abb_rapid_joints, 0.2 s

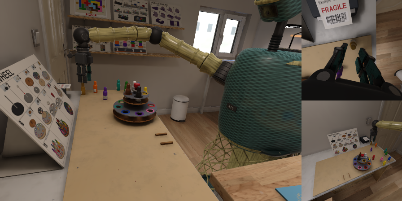R joints 120 45 54 71 -66 -85 -131, 883 -447 994, -1 0 -100, -50 -86 1, 35. Torso joints 537. Camera 882 577 1282, -36 -86 -38, -93 35 9
MoveAbsJ [119.9,44.7,53.8,71.2,-65.8,-84.6,-131.1], vmax, fine, tool0;
g_MoveTo 35.0;
Set_torso [536.6];

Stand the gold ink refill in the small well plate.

MoveAbsJ [119.1,44.8,53.9,71.4,-66.2,-83.9,-130.9], vmax, fine, tool0;
